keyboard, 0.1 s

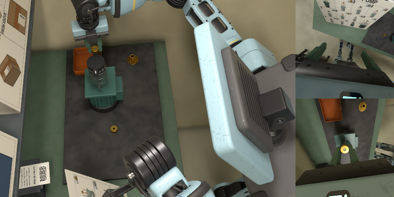R -217 1072 900, 0 100 0, 98 0 20, 24. L -21 877 302, 0 100 0, -22 0 98, 110. Base. Camera 1337, -3 84 54, 100 4 0

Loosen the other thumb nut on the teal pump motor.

R> q13 x9
